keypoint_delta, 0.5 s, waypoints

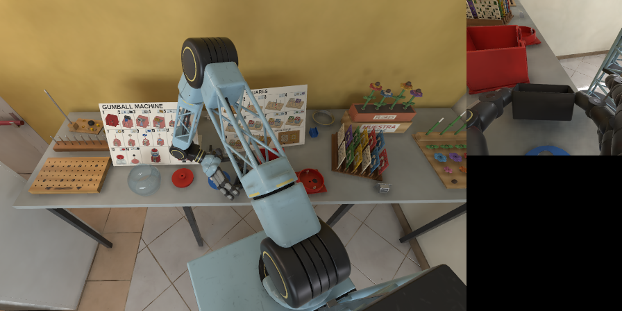R 25 857 537, 87 41 -26, -29 -1 -96, 88, tips 0 -58 176, 30 95 176, 0 53 178, -30 94 177. Base. Camera 919, 0 80 60, 100 0 0

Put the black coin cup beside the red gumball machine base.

R491519501496498488505499516t500502501i500500500m500497500r500500500
